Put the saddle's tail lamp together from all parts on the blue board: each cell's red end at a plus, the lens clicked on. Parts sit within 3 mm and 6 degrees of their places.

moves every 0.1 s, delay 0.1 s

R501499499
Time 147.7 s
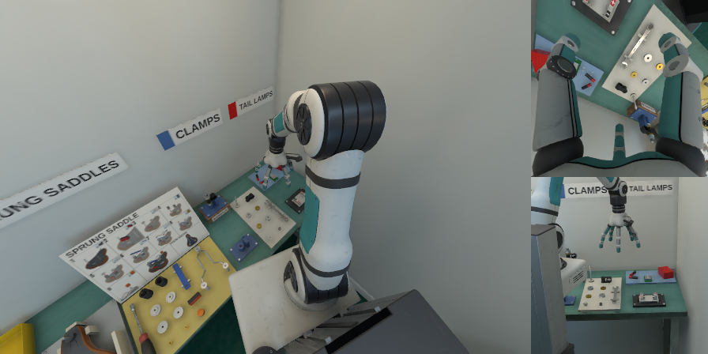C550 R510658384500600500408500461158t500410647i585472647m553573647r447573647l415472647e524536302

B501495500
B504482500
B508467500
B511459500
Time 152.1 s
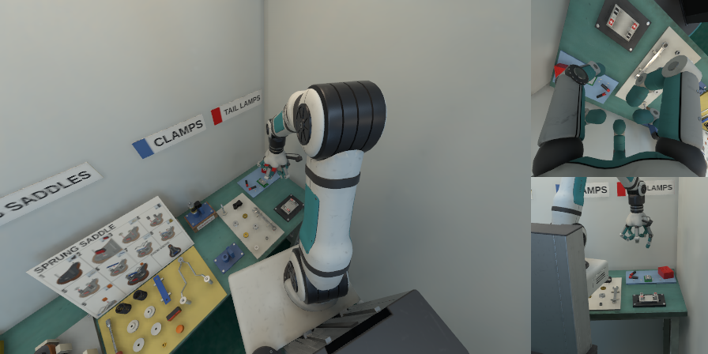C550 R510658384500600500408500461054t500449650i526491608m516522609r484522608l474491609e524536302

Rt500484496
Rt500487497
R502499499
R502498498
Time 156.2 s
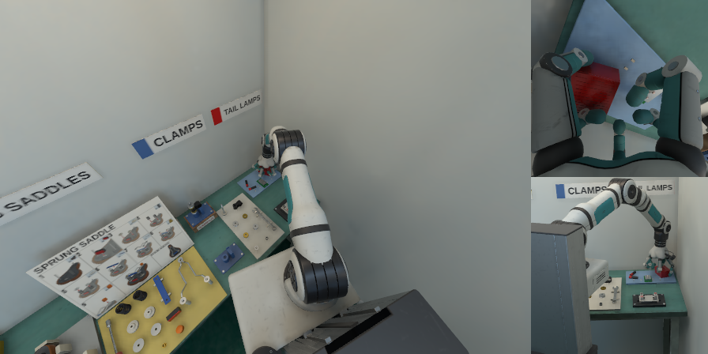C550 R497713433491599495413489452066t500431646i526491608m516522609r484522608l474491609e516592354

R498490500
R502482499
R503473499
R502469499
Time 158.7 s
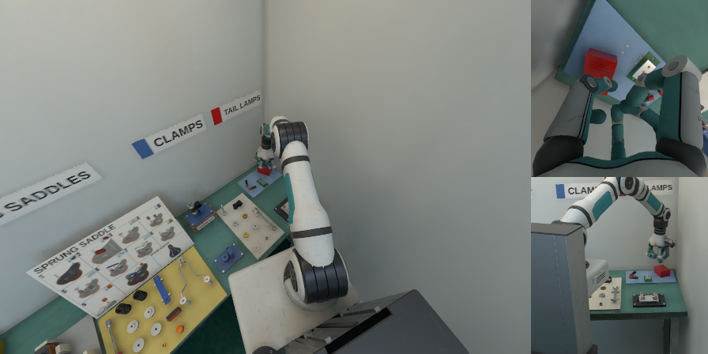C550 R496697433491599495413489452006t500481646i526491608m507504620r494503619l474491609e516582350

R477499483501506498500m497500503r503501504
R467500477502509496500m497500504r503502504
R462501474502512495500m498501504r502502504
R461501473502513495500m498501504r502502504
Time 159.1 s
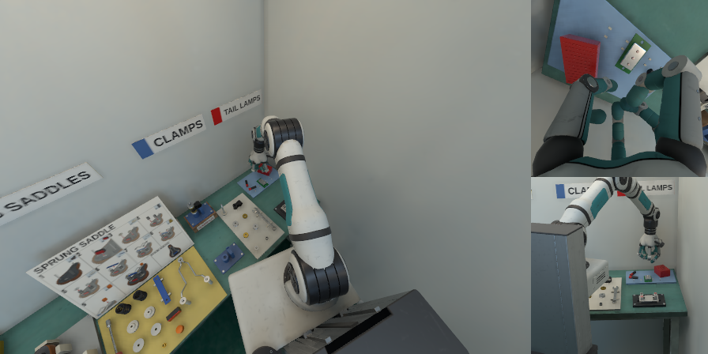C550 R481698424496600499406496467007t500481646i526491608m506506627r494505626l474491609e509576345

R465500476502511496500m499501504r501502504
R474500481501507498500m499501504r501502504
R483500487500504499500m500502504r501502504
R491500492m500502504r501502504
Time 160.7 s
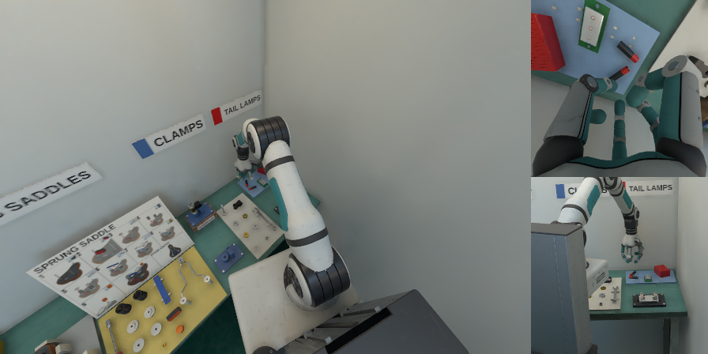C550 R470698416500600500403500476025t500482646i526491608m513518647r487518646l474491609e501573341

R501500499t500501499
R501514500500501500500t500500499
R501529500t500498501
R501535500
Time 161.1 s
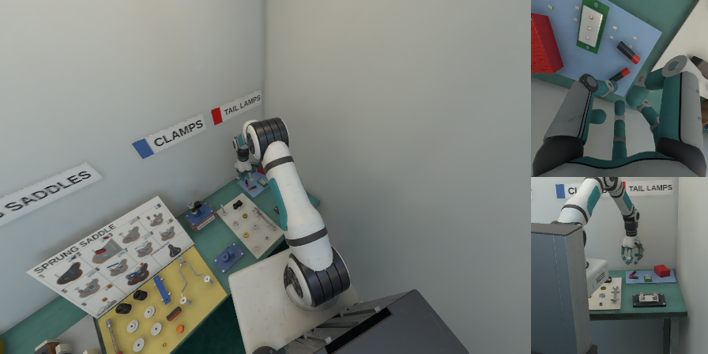C550 R470707416500600500403500477026t500481646i526491608m513518647r487518647l474491609e500577343

R501531500
R502522499
R502513499
R501505499
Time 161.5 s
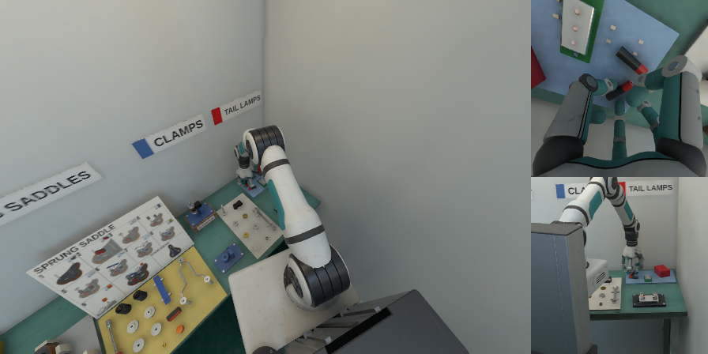C550 R470715416500600500403500477027t500480646i526491608m513518647r487518647l474491609e499584346

hold
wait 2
Rt500503500m499498500r501498500
hold
Rt500503500
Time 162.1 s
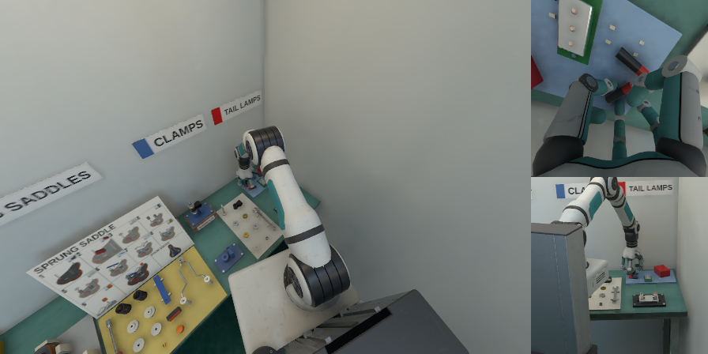C550 R470716416500600500403500477025t500481646i526491608m513518647r487518647l474491609e499584346

Rt500503500m499499500r501498500
Rt500503500m499499500
Rt500503500m499499500
Rt500503500m499499500r501499500
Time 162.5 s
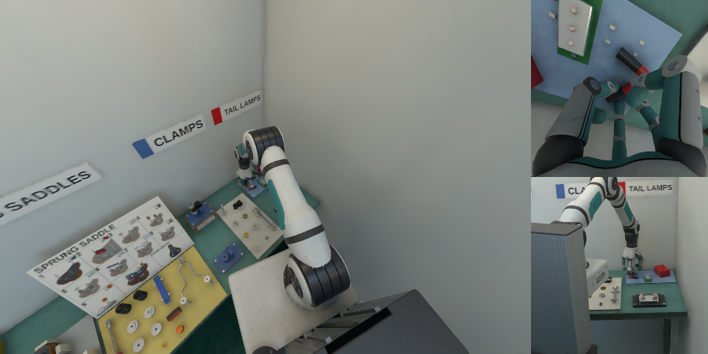C550 R470716416500600500403500477020t500485646i526491608m512516647r489516647l474491609e499584346

Rt500503500m499499500r501499500
Rt500503499m499499500r501499500
Rt500503499m499498500r501498500
Rt500503499
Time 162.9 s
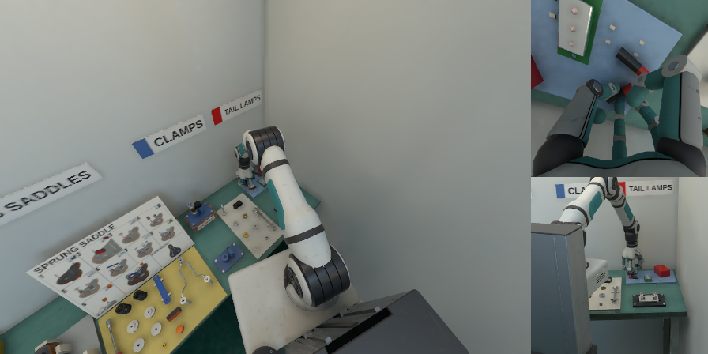C550 R470716416500600500403500477017t500488646i526491608m511515647r489515647l474491609e499584346

hold
Rr501498500
R501501500m499498500
R501504500
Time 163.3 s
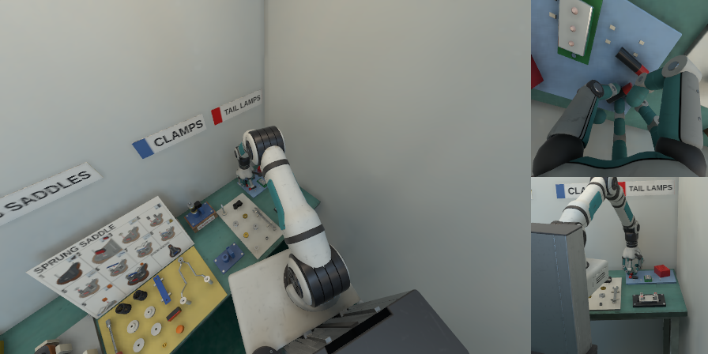C550 R470716416500600500403500477016t500488646i526491608m511515648r490515648l474491609e499584346

R501505499
R502505499m499499500
R502506499
hold
hold
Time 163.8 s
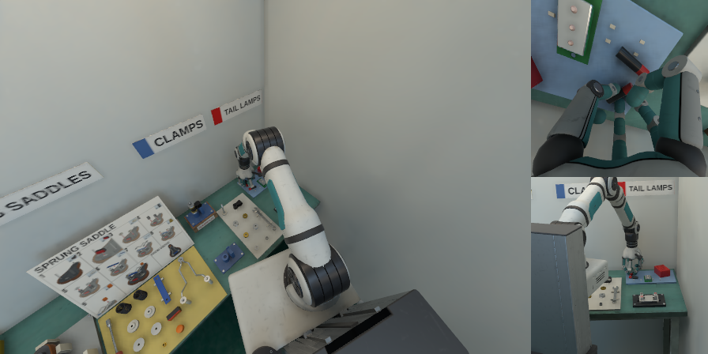C550 R469716417500600500403500477015t500488647i526491608m511514648r490514648l474491609e498585347

hold
R502503499
R502499499r500499500
R502494499
R501489499
R501485499r501498499
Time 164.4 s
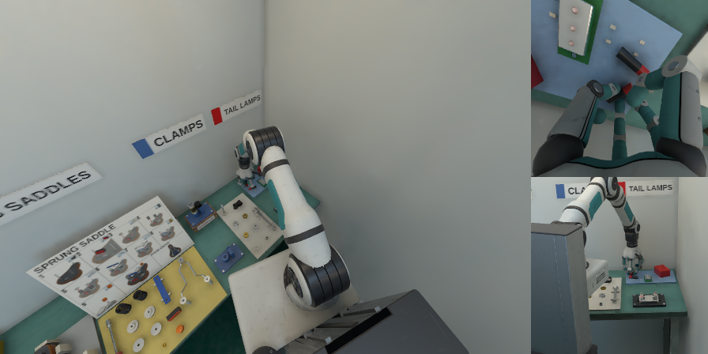C550 R470715416500600500403500477016t500488647i526491608m511515648r490515648l474491609e499583345

R501484498
R501486499
R501490499
R501494500
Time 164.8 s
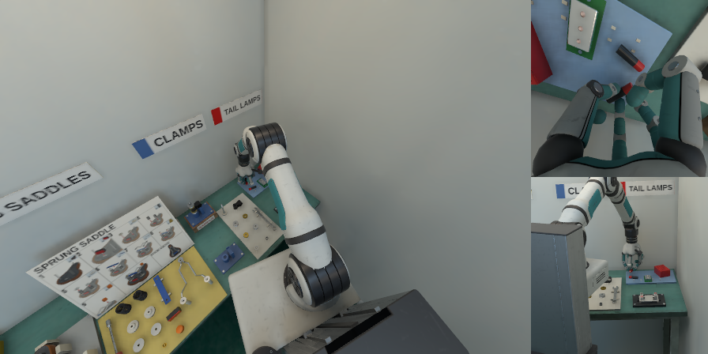C550 R470709416500600500403500477016t500488647i526491608m511515648r490515648l474491609e499580344

hold
hold
hold
R504488498500502500500
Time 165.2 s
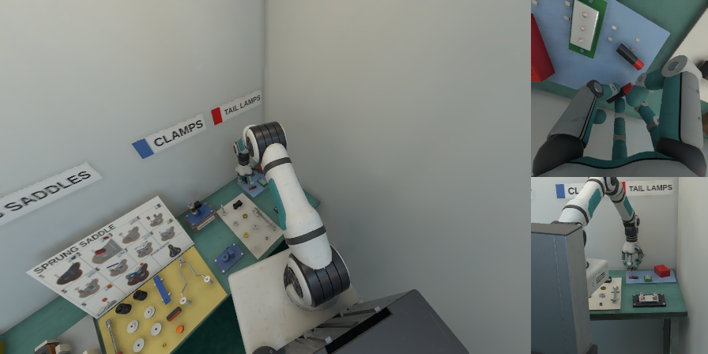C550 R470708416500600500403500477016t500488647i526491608m511515648r490515648l474491609e499579344

R508479495500504500500
R521479487500508500500
R535487477500513500500
R546493471500518500500
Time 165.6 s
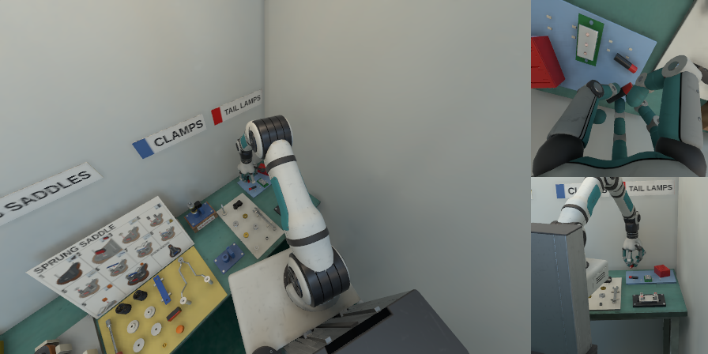C550 R481701409500600500400500492016t500488647i526491608m511515648r490515648l474491609e504569339

R552497466500522500500
R555499465500525500500
R556500464499527500500
R556500464499528500500
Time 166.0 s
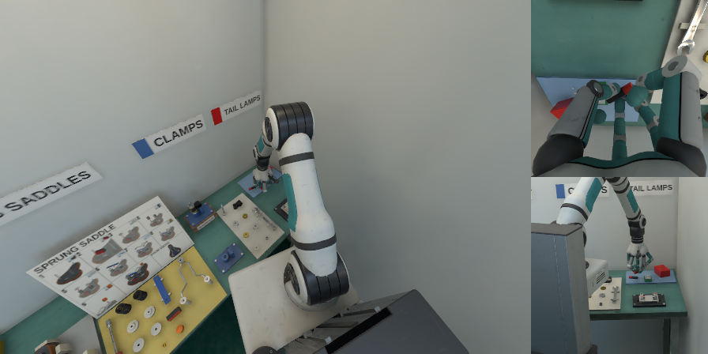C550 R504701394500600500405500530016t500488647i526491608m511515648r490515648l474491609e515558333

R555499464500528500500
R554499464500526500500
R553500465499523500500
R547504469499518499500
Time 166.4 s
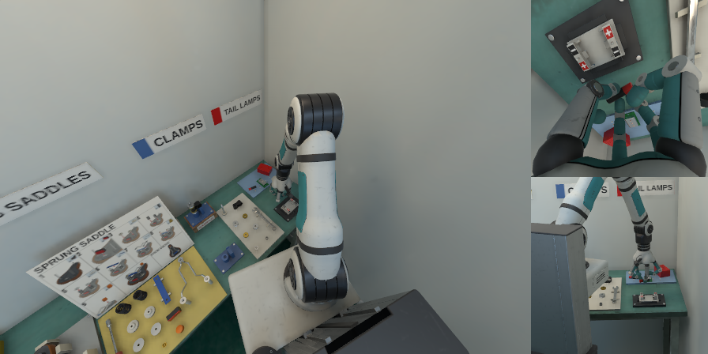C550 R524701380499600500420499561016t500488647i526491608m511515648r490515648l474491609e527551327

R539508475500514499500
R524514484500509499500
R511517492500505499500
R503512497
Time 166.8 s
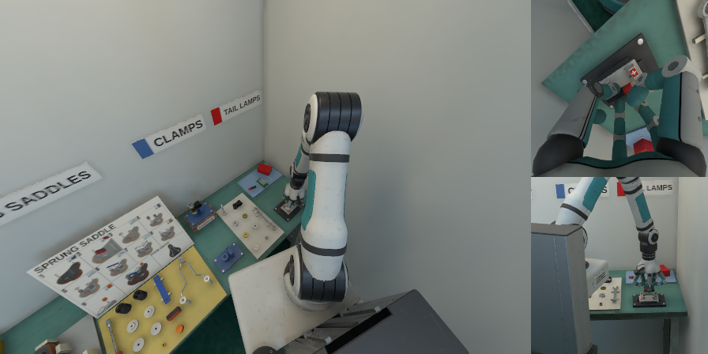C550 R535706373500600500431500572016t500488647i526491608m511515648r490515648l474491609e532552328

R501504500
R500500499500500500500
hold
hold
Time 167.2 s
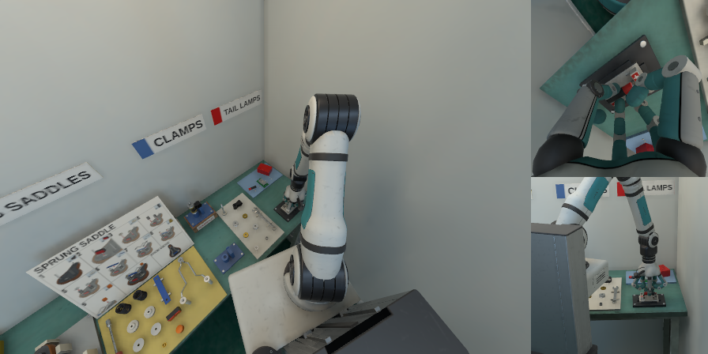C550 R535708373500600500431500572016t500488647i526491608m511515648r490515648l474491609e533553329

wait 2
R501501499495499505500
R501502498490498509500
R501502499493499508500
R501502500
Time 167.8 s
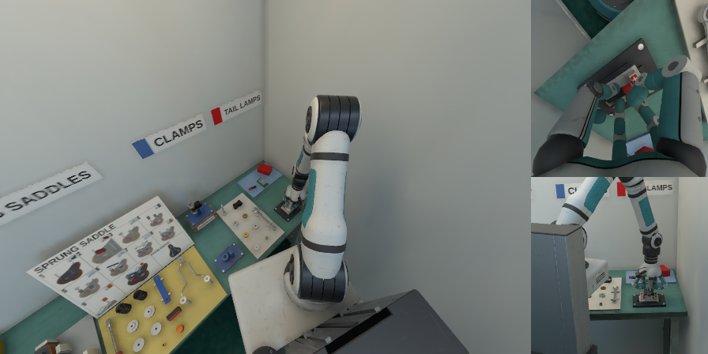C550 R535708373492599492430500571016t500488647i526491608m511515648r490515648l474491609e536555332

R501503500
R501503500
R501505500502499498500
R501506499503500496500
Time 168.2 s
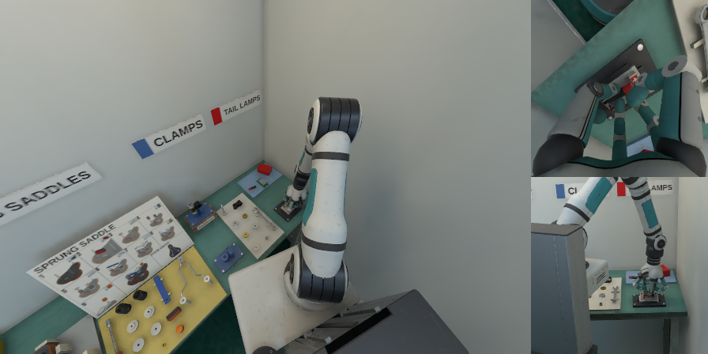C550 R536710373491599492430500571016t500488647i526491608m511515648r490515648l474491609e536557333

R499506498505500495500
R499504498506500494500
R499503498504500496500
R499502498502500498500
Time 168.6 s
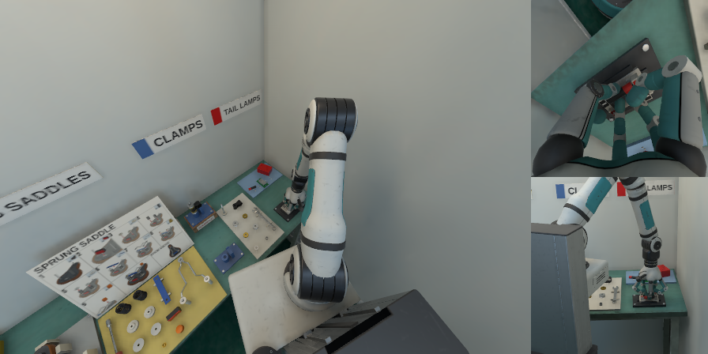C550 R535713373499600499429500571016t500488647i526491608m510515648r490515648l474491609e533556333

hold
hold
hold
Rt500498500m501502500r499502500
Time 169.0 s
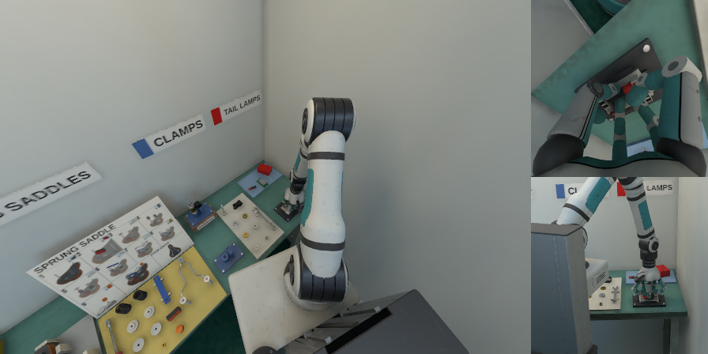C550 R535713373500600499429500571017t500487647i526491608m510516648r490516648l474491609e533556333

hold
Rt500498500
Rt500498500m502501500r499501500
Rt500498500
Rt500498500m503501501
Rt500498500r498500501
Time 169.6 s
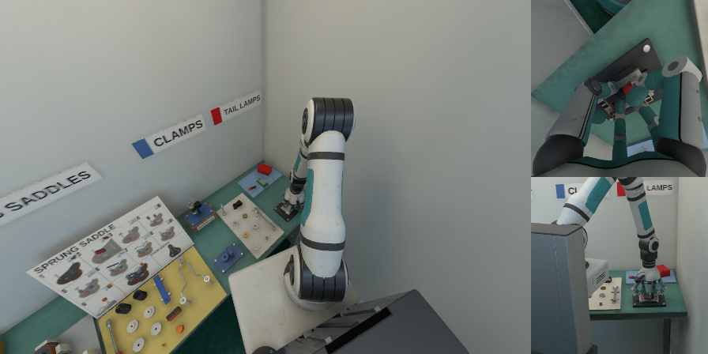C550 R535713373500600499429500571021t500484646i526491608m511517648r490517648l474491609e533557333

Rt500498500
Rt500498500m503500501
Rt500497500r497499501
Rr497500501
Rr496501501
R500497499m501501500r499501500
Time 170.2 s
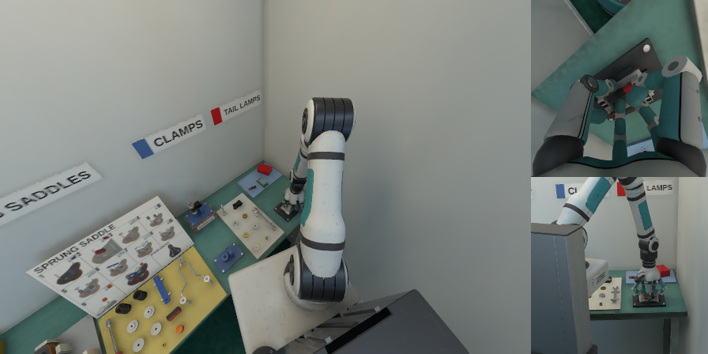C550 R535713373500600499429500571023t500481646i526491608m511517648r490516648l474491609e533556333

R500485500m501501501r498501500
R497472502r497501500
R483467509501502500500m501501500
R468471518500505500500t500499500m501500499r499501499
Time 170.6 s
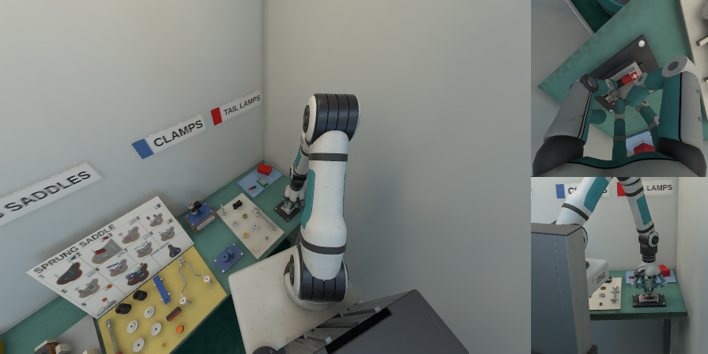C550 R532703375500600500430500572025t500481646i526491608m512518649r487517648l474491609e530551327

R456483526500507500500m501500498
R449493531500508500500
R446498532500509501500
R446498532500509501500
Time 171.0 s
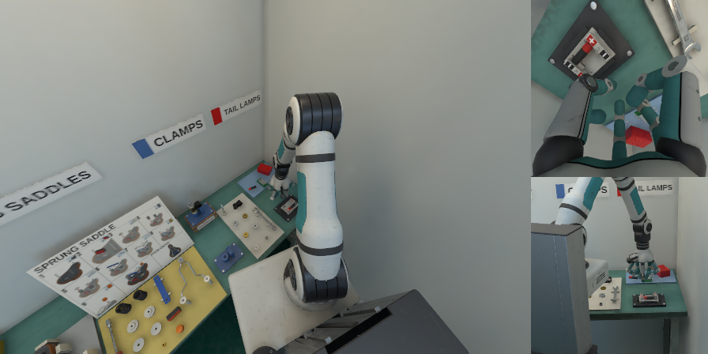C550 R511699387500600500439500580026t500480647i526491608m513517647r487518647l474491609e520553329

R447498531500509501500
R448498530501509500500
R453498527501507500500
R460498524501505501500
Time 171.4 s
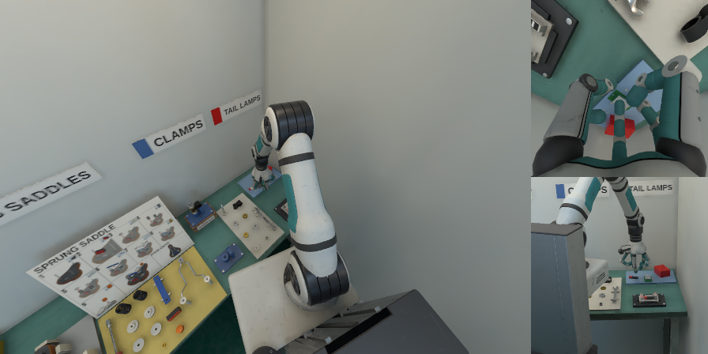C550 R487698402501600500451501587026t500480647i526491608m513518647r487518647l474491609e509561334

R471498518500503501500
R481499511
R490499506501501501500
R496499503
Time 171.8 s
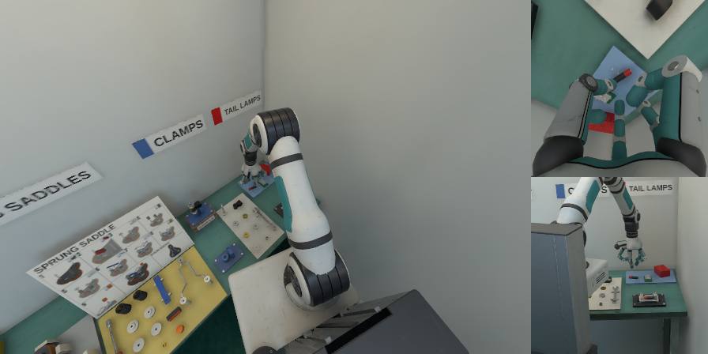C550 R479698407500600500453500588026t500480647i526491608m513518647r487518647l474491609e505566337

R499499501
hold
hold
hold
R501515499
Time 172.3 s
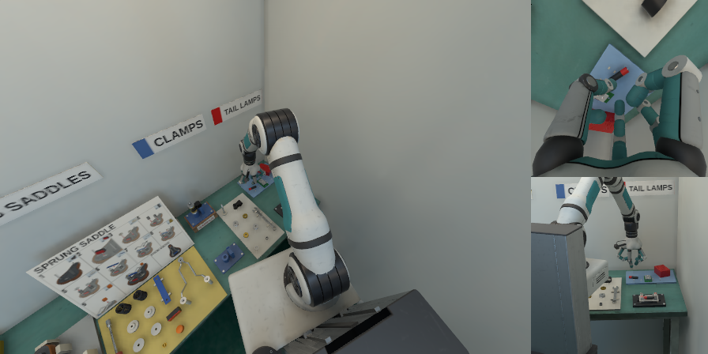C550 R478699407500600500453500588026t500480647i526491608m513518647r487518647l474491609e505566337

R500531500
R500537500
R501531500
R501521499
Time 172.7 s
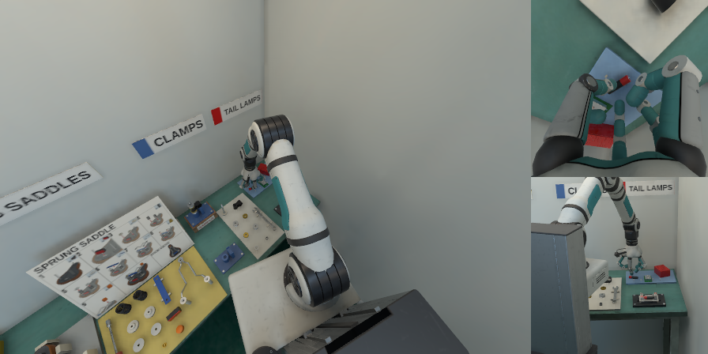C550 R478712407500600500453500588026t500480647i526491608m513518647r487518647l474491609e503574342

R501511499
R501504499
hold
hold
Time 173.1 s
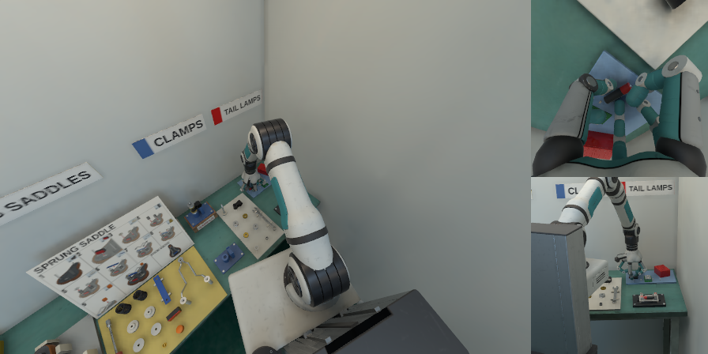C550 R478716407500600500453500588026t500480647i526491608m513518647r487518647l474491609e502577343

hold
Rt500503500m499499500r501498500
hold
Rt500503500
Rt500503500m499498500r501498500
Rt500503500
Rt500503500r501499500
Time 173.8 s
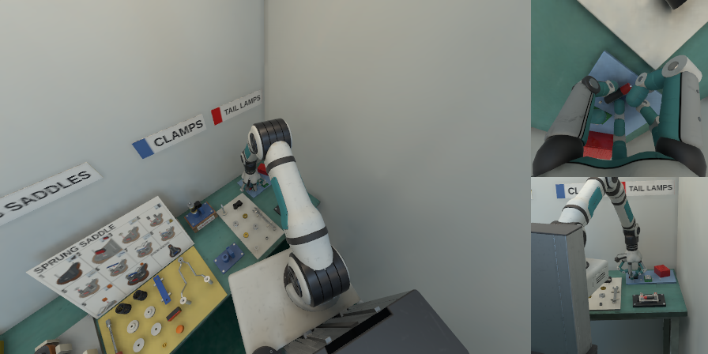C550 R478716407500600500453500588021t500484647i526491608m512516647r488516647l474491609e502577343

Rt500503500m499499500r501499500
Rt500503500m499499500r501499500
Rt500503499m499499500r501498500
Rt500503499m499499500r501498500
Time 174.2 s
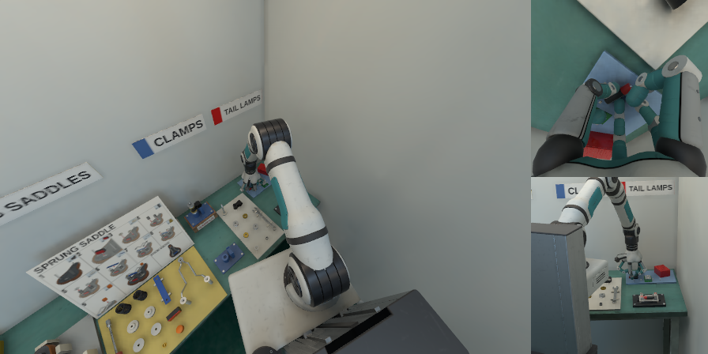C550 R478716407500600500453500588017t500487647i526491608m511515647r489515647l474491609e502577343

Rt500503499m499498500
Rr502497499
R501500500
R501502500m499498499
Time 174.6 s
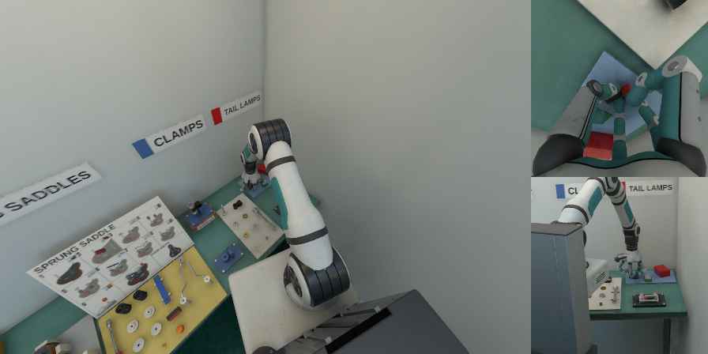C550 R478716407500600500453500588016t500488647i526491608m511515648r490514648l474491609e502577343

R501504499t500503499r501498499
R501505499
R501505499
Rt500502499
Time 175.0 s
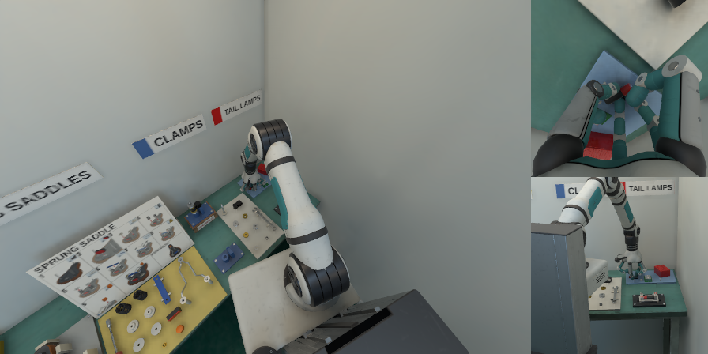C550 R478716408500600501453499588015t500488647i526491608m510514647r490514647l474491609e502577344

R501506499
hold
R501505498
R501502498
R501499499r500499500
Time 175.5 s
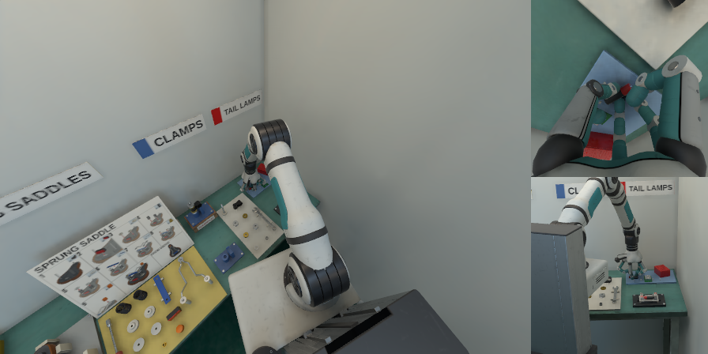C550 R478716408500600500453500588015t500487647i526491608m510514647r490514647l474491609e502577344

R501494499
R501488498
R502484498
R501484499
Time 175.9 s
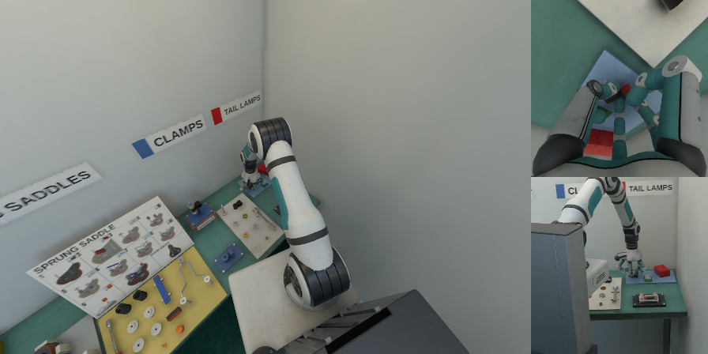C550 R478711407500600500453500588016t500487647i526491608m510514647r490514648l474491609e503574342

R501487500r501498499
R501491500t500502499
R501494500
hold
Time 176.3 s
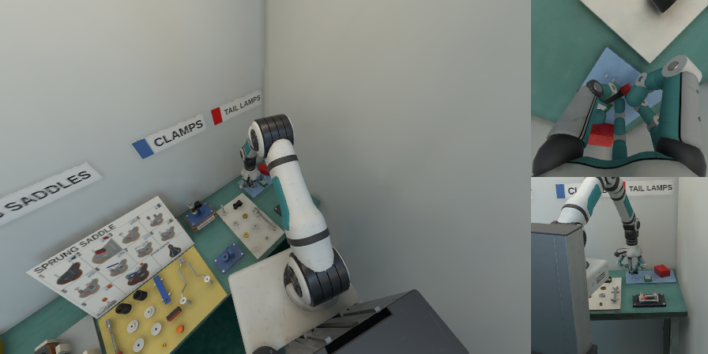C550 R478708407500600500453500588016t500487647i526491608m510514647r490514648l474491609e503572341

hold
hold
R502491499500504500500
R504482497500509500500
R512481493500517500500
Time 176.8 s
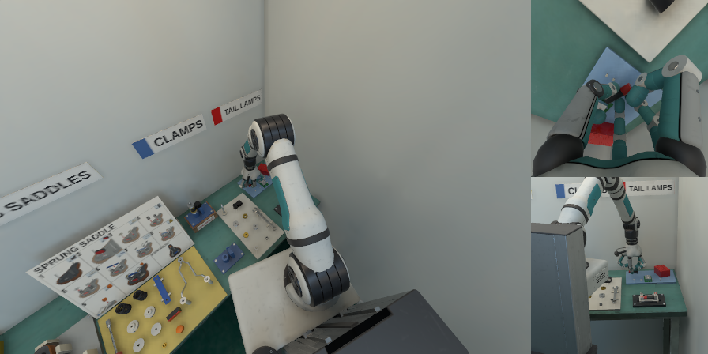C550 R479705407500600500459500591016t500487647i526491608m510514647r490514648l474491609e504569339

R520485489500526500500
R527491486500534501500
R530495484500539501500
R530498484499542500500
